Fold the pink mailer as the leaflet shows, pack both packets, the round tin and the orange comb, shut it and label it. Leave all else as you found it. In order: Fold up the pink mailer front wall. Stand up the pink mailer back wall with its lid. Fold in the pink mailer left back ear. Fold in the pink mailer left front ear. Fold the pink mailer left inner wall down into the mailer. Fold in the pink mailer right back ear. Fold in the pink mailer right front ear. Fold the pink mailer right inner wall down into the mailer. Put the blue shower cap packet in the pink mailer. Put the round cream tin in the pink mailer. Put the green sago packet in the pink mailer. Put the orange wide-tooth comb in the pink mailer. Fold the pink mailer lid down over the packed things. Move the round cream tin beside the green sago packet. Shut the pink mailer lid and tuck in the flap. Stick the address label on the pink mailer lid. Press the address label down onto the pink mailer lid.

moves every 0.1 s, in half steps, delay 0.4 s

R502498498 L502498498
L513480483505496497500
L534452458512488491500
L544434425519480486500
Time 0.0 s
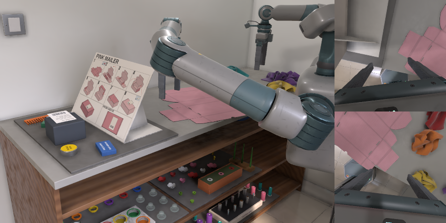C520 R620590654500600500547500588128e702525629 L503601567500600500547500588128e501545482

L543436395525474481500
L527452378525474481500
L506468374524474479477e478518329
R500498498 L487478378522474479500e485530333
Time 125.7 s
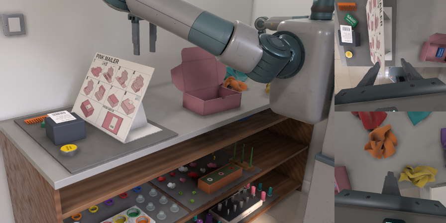C520 R629606693500600500593500536000e697534641 L475558563500600500565499576078e468500478

L412570404498490500500e490554424
L415580407500490500503
L418586411500490500500
L420590413500490502500
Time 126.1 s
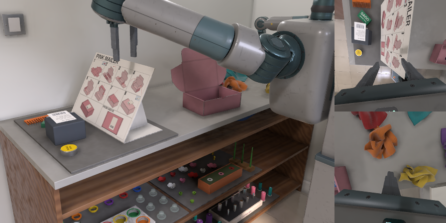C520 R629606693500600500593500536000e697534641 L458562547500600501560499580081e465507462

L422594412498490502500
L425596414500490502500
L425596416500492500500e504546452
L425596418500492500500e504542460
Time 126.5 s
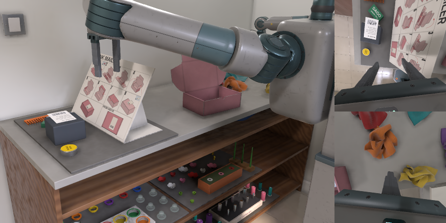C520 R629606693500600500593500536000e697534641 L444574532501600501556499583084e463516449

L425596418498490502500e505540464
L425598418498490502500e504540471
L429604423500490502500e502538479
L436602430500492502500e500530490
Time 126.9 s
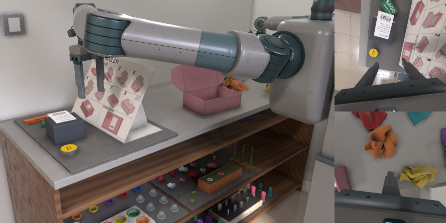C520 R629606693500600500593500536000e697534641 L432589519501600501551499586084e463525439

L455574450e499520496
L478540472e498514500
hold
hold
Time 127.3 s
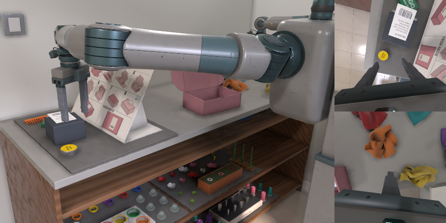C520 R629606693500600500593500536000e697534641 L419605506501600500547500588084e464532433

hold
L502498500
L502510500
L504532499
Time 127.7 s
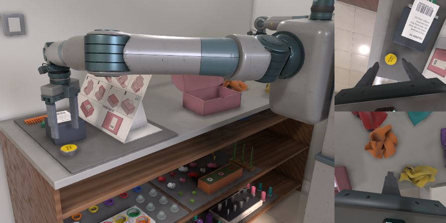C520 R629606693500600500593500536000e697534641 L413615500500600500545500589084e464534432

L506554499
L506566499
L504570499
L504572497
